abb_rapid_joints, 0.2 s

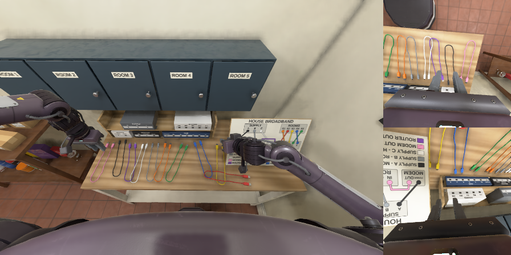R joints 3 58 -27 132 -37 -50 87, 461 -164 242, 67 20 -72, -22 97 6, 28. L joints -40 119 11 102 -54 15 119, 425 440 228, 0 0 -100, 2 100 0, 28. Torso joints 785. Base. Head 0 52. Camera 130 1 769, 61 0 -79, 0 -100 0
T_ROB_R: MoveAbsJ [3.3,58.4,-26.6,132.4,-36.9,-50.4,87.5], vmax, fine, tool0;
T_ROB_R: g_MoveTo 27.9;
T_ROB_L: MoveAbsJ [-39.7,118.9,11.1,102.3,-53.8,14.9,119.2], vmax, fine, tool0;
T_ROB_L: g_MoveTo 27.9;
Set_torso [785.0];
Set_base [0.0,0.0,0.0];
Set_head [-0.1,52.0];

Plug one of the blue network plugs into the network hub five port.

T_ROB_R: MoveAbsJ [6.6,52.7,-31.1,126.7,-35.5,-51.9,81.9], vmax, fine, tool0;
T_ROB_L: MoveAbsJ [-38.0,117.0,9.8,105.5,-51.7,11.4,116.0], vmax, fine, tool0;
Set_base [0.1,0.0,0.0];
